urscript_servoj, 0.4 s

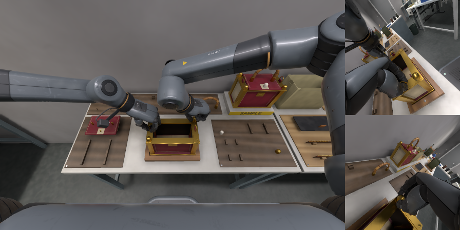R joints 95 42 -98 107 -102 99 -28, 440 -88 929, 0 0 -100, 35 -94 0, 11, tips 17 33 123, 25 62 124, 6 60 124, -14 42 57. L joints 90 79 -114 120 -49 29 112, 393 88 927, 0 -1 -100, 0 100 -1, 0, tips 17 -38 123, 24 -53 124, 6 -53 124, -14 -43 56. Torso joints 661. Base. Head 0 55. Camera 121 1 1405, 57 0 -82, 0 -100 0
servoj([1.6596, 0.7415, -1.7051, 1.8590, -1.7823, 1.7283, -0.4861]) # right
rq_move(226) # right
set_thumb([0.017, 0.033, 0.123]) # right
set_index([0.025, 0.062, 0.124]) # right
set_middle([0.006, 0.060, 0.124]) # right
set_ring([-0.014, 0.042, 0.057]) # right
servoj([1.5737, 1.3727, -1.9904, 2.0933, -0.8574, 0.5146, 1.9628]) # left
rq_move(255) # left
set_thumb([0.017, -0.038, 0.123]) # left
set_index([0.024, -0.053, 0.124]) # left
set_middle([0.006, -0.053, 0.124]) # left
set_ring([-0.014, -0.043, 0.056]) # left
set_torso([0.661])
set_base([0.000, 0.000, 0.0000])
set_head([-0.0009, 0.9604])

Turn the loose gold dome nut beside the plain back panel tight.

servoj([1.6236, 0.6737, -1.7314, 1.5604, -1.3926, 1.7975, -0.0015]) # right
rq_move(255) # right
set_thumb([0.019, 0.049, 0.118]) # right
set_index([0.024, 0.054, 0.121]) # right
set_middle([0.006, 0.054, 0.121]) # right
set_ring([-0.013, 0.043, 0.056]) # right
servoj([1.5675, 1.3657, -1.9945, 2.0861, -0.8595, 0.5082, 1.9634]) # left
set_thumb([0.025, -0.076, 0.101]) # left
set_index([0.022, -0.033, 0.114]) # left
set_middle([0.006, -0.035, 0.114]) # left
set_ring([-0.013, -0.043, 0.056]) # left
set_base([0.000, 0.000, -0.0001])
set_head([0.0012, 0.9598])
